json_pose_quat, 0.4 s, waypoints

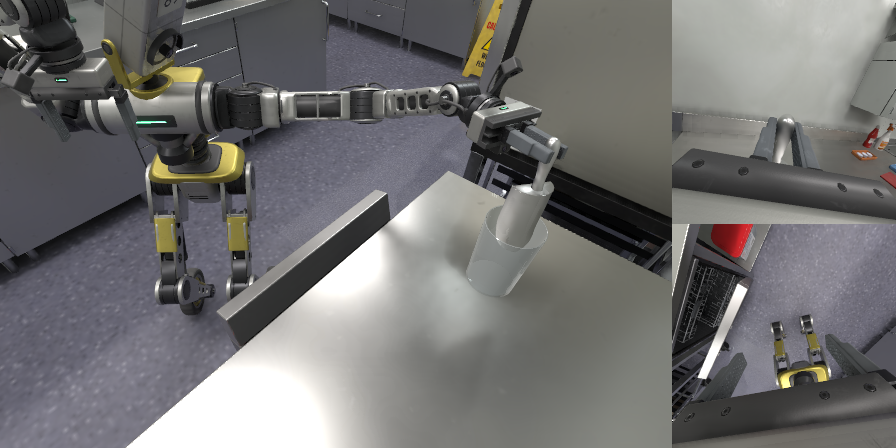R 341 18 1181, 0 0 -100, 0 -100 0, 110. L 462 752 1217, 90 43 6, 42 -90 7, 21. Camera 930 402 1558, -69 4 -72, 4 100 1
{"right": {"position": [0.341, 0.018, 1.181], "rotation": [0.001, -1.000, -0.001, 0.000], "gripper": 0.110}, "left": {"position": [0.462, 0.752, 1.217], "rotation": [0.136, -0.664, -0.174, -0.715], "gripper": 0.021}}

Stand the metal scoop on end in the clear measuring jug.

{"left": {"position": [0.462, 0.751, 1.145], "rotation": [0.135, -0.665, -0.173, -0.714], "gripper": 0.000}}
